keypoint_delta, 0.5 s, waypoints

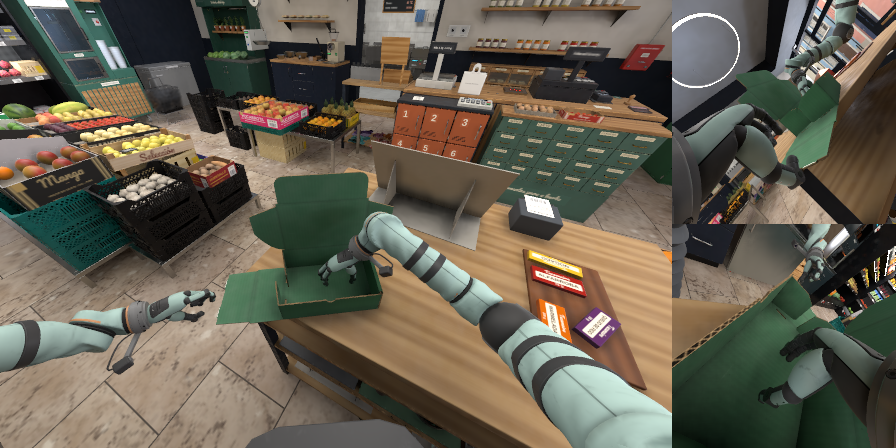R 11 523 346, 0 100 0, -100 0 -6, 55, tips 13 5 105, 18 73 105, 3 73 105. L -303 517 268, 57 74 34, -64 67 -39, 22, tips 14 -15 91, 13 -63 91, 5 -37 62. Base. Camera 1417, 0 67 74, 100 -1 0

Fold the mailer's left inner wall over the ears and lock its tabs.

R499527500494500498503499500t500500500i501500500m500500500 L544542509497502498502496502t500500500i500500500m500500500 B500500500
